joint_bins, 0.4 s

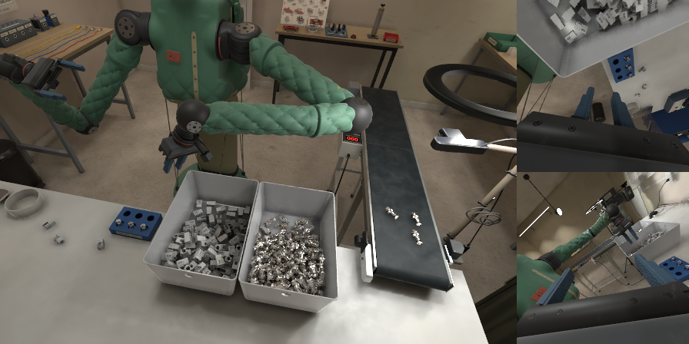R joints 19 32 9 133 -62 79 -6, 526 -212 391, -1 100 -7, 92 -2 -39, 110. L joints 77 58 -74 124 -87 74 122, 651 165 231, 7 -41 -91, 83 -48 28, 32. Torso joints 629. Base. Camera 1195 532 822, -70 -13 -70, -22 97 5

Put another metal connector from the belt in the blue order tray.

128 128 128 128 128 128 128 255 105 175 137 123 156 100 54 74 129 128 128 128
